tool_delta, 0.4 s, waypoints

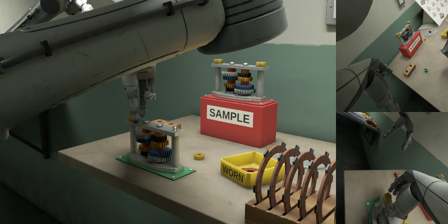R -75 193 826, 0 100 -1, 7 1 100, 39, tips 14 23 134, 25 78 136, 6 79 135, -11 43 71. L -166 114 1060, 0 100 0, -92 0 -39, 104, tips 9 10 133, 25 -112 135, 6 -113 135, -11 -113 131. Camera 303, 0 23 97, 100 1 0

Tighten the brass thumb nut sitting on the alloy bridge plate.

R509503500499500500499t500501500i501499500m500500500r500500500 L501500499
